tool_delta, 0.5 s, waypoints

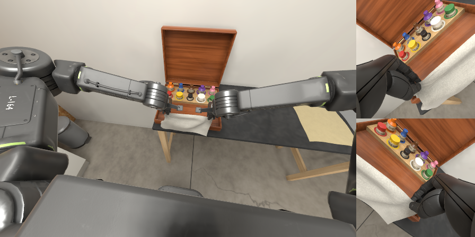R 142 449 314, -1 99 -11, 14 11 98, 0, tips 13 38 102, 15 49 105, 3 48 105, -10 43 102, -23 44 92. L -47 449 341, -1 99 -11, -14 -11 -98, 0, tips 12 -39 101, 16 -48 106, 3 -46 104, -11 -41 102, -23 -43 92. Base. Head 8 55. Camera 1424, 0 82 57, 100 0 0

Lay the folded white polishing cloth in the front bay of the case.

R501616562503500500500t504520490i501484494m501493497r500501500l500501500 L499385562497500500500t504480489i501518493m501505497r500500500l500500500 B500500500
